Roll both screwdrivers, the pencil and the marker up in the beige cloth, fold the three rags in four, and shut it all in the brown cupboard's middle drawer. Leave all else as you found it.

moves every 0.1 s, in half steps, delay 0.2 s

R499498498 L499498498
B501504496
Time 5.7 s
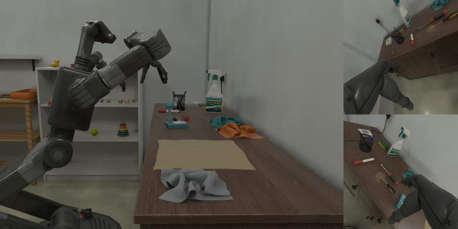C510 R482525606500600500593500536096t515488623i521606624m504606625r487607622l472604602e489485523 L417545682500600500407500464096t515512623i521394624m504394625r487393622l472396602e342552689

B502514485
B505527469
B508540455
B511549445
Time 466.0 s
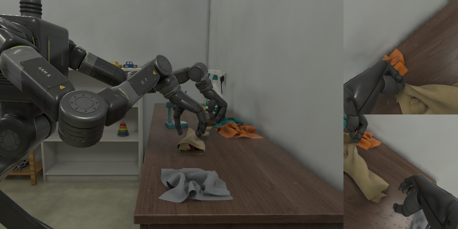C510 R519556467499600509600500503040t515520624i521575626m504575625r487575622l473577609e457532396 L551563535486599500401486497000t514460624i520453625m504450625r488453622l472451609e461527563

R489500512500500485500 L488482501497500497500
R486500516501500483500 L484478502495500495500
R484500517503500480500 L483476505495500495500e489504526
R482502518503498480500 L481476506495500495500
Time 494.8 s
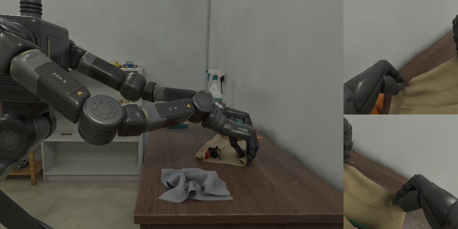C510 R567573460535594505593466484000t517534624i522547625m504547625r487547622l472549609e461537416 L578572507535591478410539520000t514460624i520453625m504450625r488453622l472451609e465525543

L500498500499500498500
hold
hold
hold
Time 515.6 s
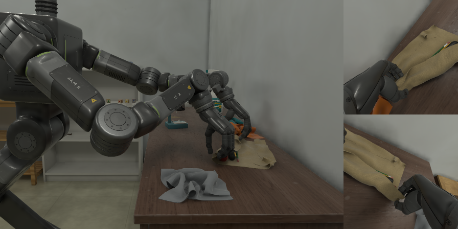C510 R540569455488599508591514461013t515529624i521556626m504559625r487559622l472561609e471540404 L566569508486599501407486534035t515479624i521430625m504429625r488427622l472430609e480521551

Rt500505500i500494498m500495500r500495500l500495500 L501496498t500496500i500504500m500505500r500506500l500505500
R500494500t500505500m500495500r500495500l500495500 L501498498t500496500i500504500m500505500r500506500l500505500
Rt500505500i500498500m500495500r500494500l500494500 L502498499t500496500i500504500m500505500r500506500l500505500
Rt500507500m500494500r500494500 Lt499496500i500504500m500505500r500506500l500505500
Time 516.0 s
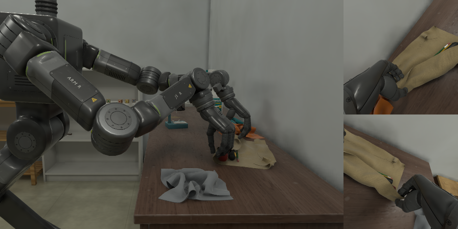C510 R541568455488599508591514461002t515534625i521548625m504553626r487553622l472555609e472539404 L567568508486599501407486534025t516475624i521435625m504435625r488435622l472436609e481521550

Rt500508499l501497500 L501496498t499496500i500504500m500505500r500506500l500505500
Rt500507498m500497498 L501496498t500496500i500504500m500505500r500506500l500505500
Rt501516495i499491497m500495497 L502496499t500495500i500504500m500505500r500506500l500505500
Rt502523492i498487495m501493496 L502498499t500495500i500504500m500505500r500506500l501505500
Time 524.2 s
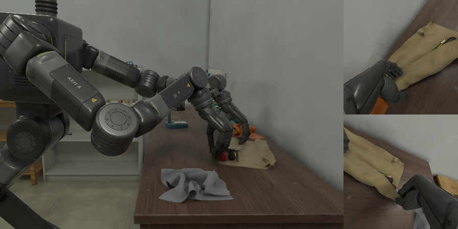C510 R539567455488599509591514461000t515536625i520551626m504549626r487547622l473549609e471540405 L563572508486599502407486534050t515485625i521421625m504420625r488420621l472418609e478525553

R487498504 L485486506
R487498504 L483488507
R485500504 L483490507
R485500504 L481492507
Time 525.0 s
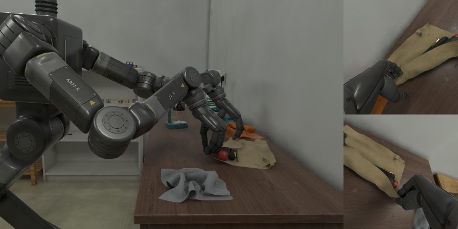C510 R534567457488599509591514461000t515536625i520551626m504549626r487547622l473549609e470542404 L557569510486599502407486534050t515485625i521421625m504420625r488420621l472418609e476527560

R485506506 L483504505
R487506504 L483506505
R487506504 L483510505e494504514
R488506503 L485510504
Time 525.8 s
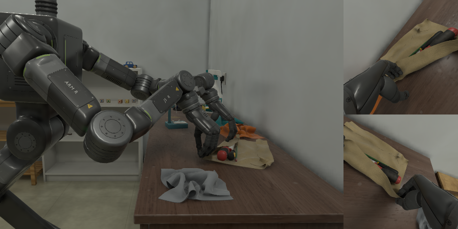C510 R530571459488599509591514461000t515536625i520551626m504549626r487547622l473549609e467544404 L551573512486599502407486534050t515485625i521421625m504420625r488420621l472418609e472530565

R490506501 L488502503
R494504500
R496500501
L498498501
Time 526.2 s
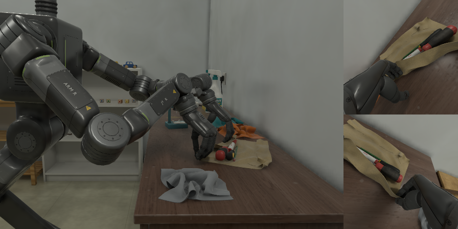C510 R528572459488599509591514461000t515536625i520551626m504549626r487547622l473549609e466545404 L549573513486599502407486534050t515485625i521421625m504420625r488420621l472418609e471531567

R498498501
hold
hold
hold
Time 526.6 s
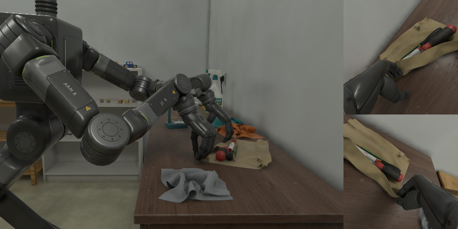C510 R528573459488599509591514461000t515536625i520551626m504549626r487547622l473549609e466546404 L549573513486599502407486534050t515485625i521421625m504420625r488420621l472418609e471531567

R498498499 L496498499500498500500
R496498499502498499500 L493500498502498499500
R493498498501494498500 L487502498502496499500m500501500
R493498496499492498500 L483500499502494499500
R493500496500490500500 L477498498500492500500
R491500496500490500500 L474498497500490500500
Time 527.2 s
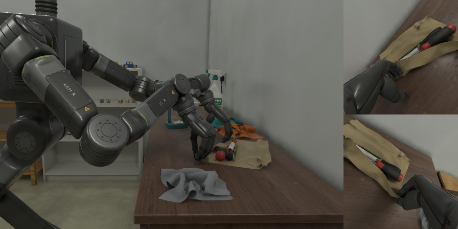C510 R527573459489599508592514464000t515536625i520551626m504549626r487547622l473549609e465546403 L547574513486599503406486531050t515486625i521420625m504421625r488420621l472418609e470532568

R490500495500490500500 L472500498500490500500m500499500
R490498495500490500500 L473498499500490500500
R492498494500490500500 L472498498500492500500
R490500495500488500500 L472498498500492500500
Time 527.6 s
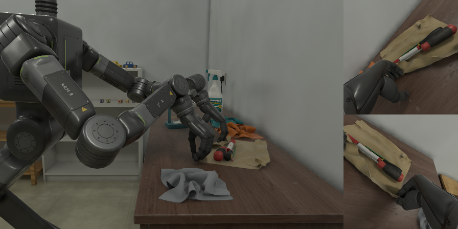C510 R526573458488599508595514470000t515536625i520551626m504549626r487547622l473549609e464546400 L542574512486599502404486525050t515486625i521420625m504420625r488420621l472418609e467534570

R490500495500488500500 L472498498500490500500i500501500
R490500495500488500500e496494480 L473498499501490502500
R492500494500490500500 L472498498501490502500
R490500495500490500500 L474498497500492500500
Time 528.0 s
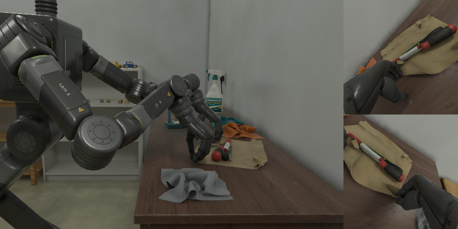C510 R524573457487599507596514477000t515536625i520551626m504549626r487547622l473549609e463545397 L538574512486599501403486520050t515486625i521421625m504420625r488420621l472418609e465536571

R492498494500490500500 L474498497500490500500
R490498495500490500500 L472498498500490500500
R490498495500488500500 L472498498500490500500
R490498495500488500500 L472498498500492500500
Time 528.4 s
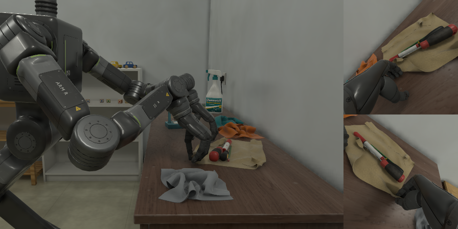C510 R523573456487599506598514484000t515536625i520551626m504549626r487547622l473549609e462545394 L533574511486599500402486513050t515486625i521421625m504420625r488420621l472418609e463538572

R490498495500490500500t502524491 L474498497500492500500
R490498495500490500500 L472498498500490500500
R490498495500490500500 L473498499500490500500
R492498494500488500500 L473498499500490500500
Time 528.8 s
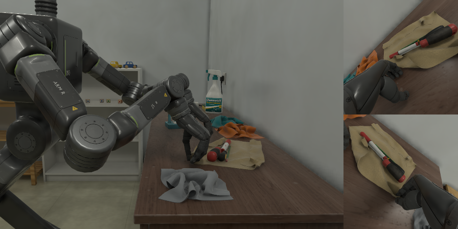C510 R521573455486599505599514492000t515537625i520552626m504549626r487547622l473549609e461544392 L527574511486599499401486506050t515486625i521421625m504420625r488420621l472418609e461540573

R490498495502488499500 L474498497500490500500
R490498495500488500500 L474498497501490502500e495502504
R490498495500490500500 L474498497501492502500
R493498496500492500500 L479496498500494500500
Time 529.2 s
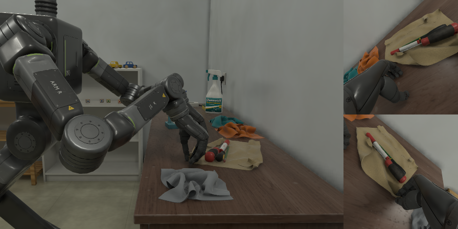C510 R520573454486599504599514499000t515537625i520552626m504549626r487547622l473549609e459544389 L522574510486599498401486500050t515486625i521421625m504420625r488420621l472418609e459541574

R493500498500494500500 L483498499500496500500
R495498497500496500500 L489498499500496500500
hold
hold
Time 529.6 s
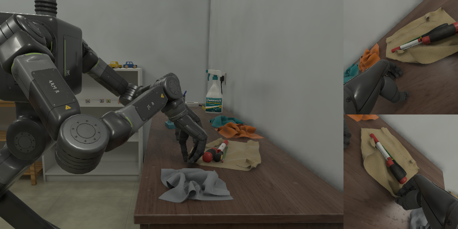C510 R519573453486599503599514503000t515537625i520552626m504549626r487547622l473549609e458543387 L520574510486599498401486497050t515486625i521421625m504420625r488420621l472418609e458541574

hold
R498498501501500496500 L498492501500502500500t500497500i500503500m500503500r500503500l500502500
R498498501502502493500 L499486498t500491500i500509500m500508500r500508500l500507500
R496498499504504486500 L501476498498504501500t500489500i500511500m500512500r500512500l500511500
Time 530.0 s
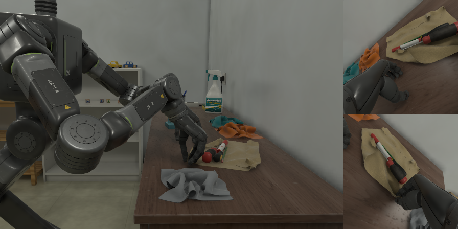C510 R519573453488599504599512503000t515537625i520552626m504549626r487547622l473549609e458543387 L520573510486599498401486497047t515484625i521423626m504422625r488422621l472420609e458542574

R493498498505506480500 L504468493496506501500t500495500i500502500m500501500r500506500l500506500
R493498498505508474500 L506458492496508501500i500502500m500501500r500501500l501500500
R494498500506510469500 L507454490496510501500t500500499i500501500m500501500r500502500l500502500
R494498500506510469500 L510458483497510503500t500492498i500506499m500505499
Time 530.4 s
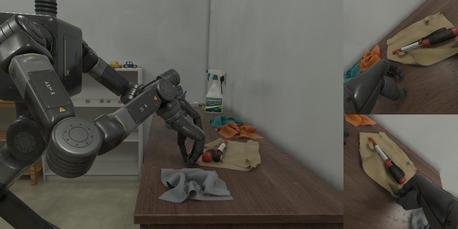C510 R519573453499600507600501500000t515537625i520552626m504549626r487547622l473549609e454545384 L521568509485599496401485500034t515477625i521429626m504427625r488430622l472427610e460540574

R494496500507508473500 L513466471497512503500t500498500i500503500m500502500r500502500l500501500
R494498500506504477500 L515476456495512504500t500499500r500501500l500501500
R496498499505504482500 L517484443495512504500t501493499i500504499m500502500
R496498499504502484500 L519490436495512505500t500499500i500501500m500501500
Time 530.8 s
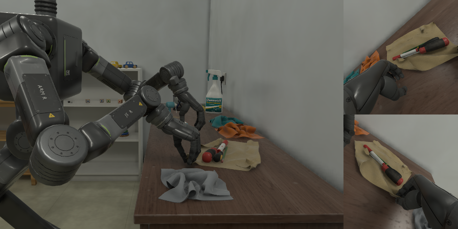C510 R519573453517598511598483494000t515537625i520552626m504549626r487547622l473549609e447548382 L523562504483598495402483509027t515474624i521433625m504431625r488432621l472429610e465537570

R496498499502504485500 L521490434495512505500t500493499i500504499m500502500
R496498499502502485500 L521490436495512505500t499504501i500497500
R496498501504502486500e484504494 L521490436495512504500i500497500
R496498501504502486500 L521492434495512504500i500497501
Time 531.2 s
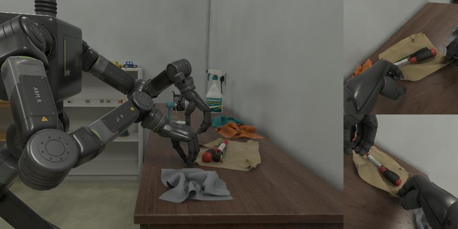C510 R519573453529595512596472491000t515537625i520552626m504549626r487547622l473549609e443550381 L528560490478597494404479518022t515470624i521435625m504433625r488432621l472429610e471535560

R496500501504504484500 L521492434495512504500
R496500501502504485500 L521492436495512505500
R496498501502502485500 L521492436495512504500
R496498501502502487500 L520498438495510504500
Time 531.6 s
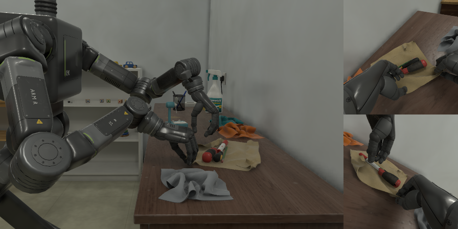C510 R519573453538591514592463489000t515537625i520552626m504549626r487547622l473549609e439551380 L532559477474596493406476526026t515473624i521433626m504433625r488432621l472429610e476532548

R494498502503502489500 L516506441495508504500e513480451
L513518451
L509524460
L505522474499500498500
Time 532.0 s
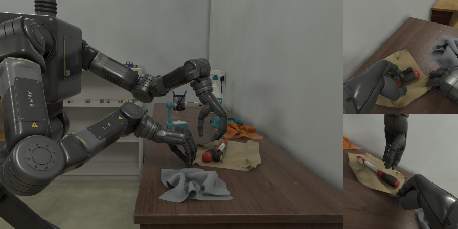C510 R518573453544589515590458487000t515537625i520552626m504549626r487547622l473549609e436552380 L536561466471595492408475531026t515473624i521433626m504433625r488432621l472429610e478528538

L501514483e502496491
L500506494
hold
hold
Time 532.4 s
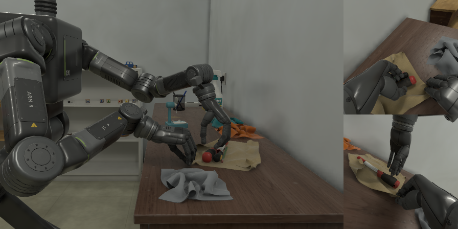C510 R518573453544589515590458487000t515537625i520552626m504549626r487547622l473549609e436553380 L536564462472596492408475532026t515473624i521433626m504433625r488432621l472429610e479527535

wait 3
R500498500 L497498505
hold
R501498502
hold
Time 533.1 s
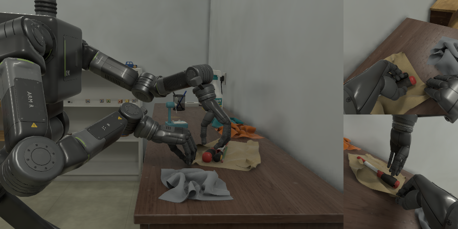C510 R519573453544589515590458487000t515537625i520552626m504549626r487547622l473549609e436553380 L536564463472596492408476532026t515473624i521433626m504433625r488432621l472429610e479527535

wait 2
L498498501
L498502501
L498506501
L498508501
L498506501
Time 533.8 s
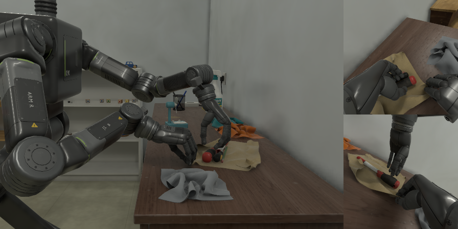C510 R519573453544589515590458487000t515537625i520552626m504549626r487547622l473549609e436553380 L536565462472596492408476532026t515473624i521433626m504433625r488432621l472429610e479528535

L498506501
L498508501
L498508501
L498508501498502501500
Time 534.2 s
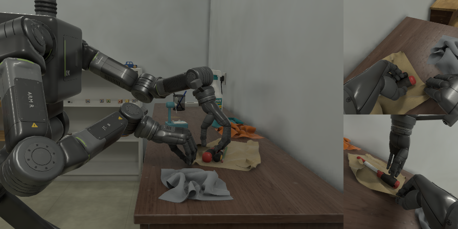C510 R519573453544589515590458487000t515537625i520552626m504549626r487547622l473549609e436553380 L536566462472596492408476532026t515473624i521433626m504433625r488432621l472429610e478528535

L498506501
L498506501
L498506501
L499496502m500499501
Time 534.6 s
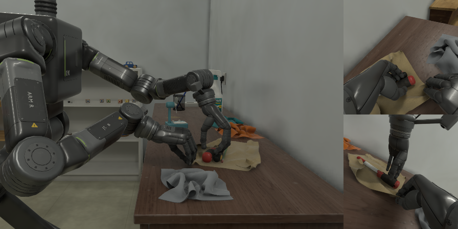C510 R519573453544589515590458487000t515537625i520552626m504549626r487547622l473549609e436553380 L536568462471595491409476533025t515473624i521433626m504434625r488432621l472429610e478529535

Li500499500m500498501
L499496502m500497501
Lm500499500
hold
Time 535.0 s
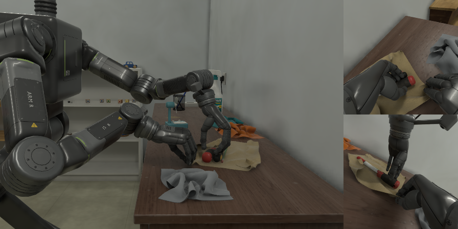C510 R519573453544589515590458487000t515537625i520552626m504549626r487547622l473549609e436553380 L536568462471595491409476533026t515473624i521433625m504433625r488432621l472429610e478529535

Lm500499501
hold
L502498501m500498501
L506498500
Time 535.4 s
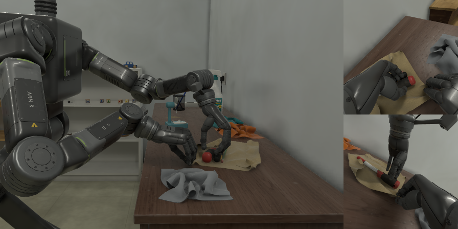C510 R519573453544589515590458487000t515537625i520552626m504549626r487547622l473549609e436553380 L536568462471595491409476532026t515473624i521433625m504433625r488432621l472429610e478529534

L508498498
L508500498
L508500500
L508500500m499497501
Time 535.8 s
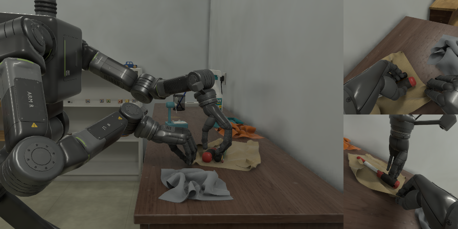C510 R519573453544589515590458487000t515537625i520552626m504549626r487547622l473549609e436553380 L538568461471595491409476533025t515473624i521433625m504434625r488432621l472429610e478528533

L508500500
L508498500
L508498500
L508500500
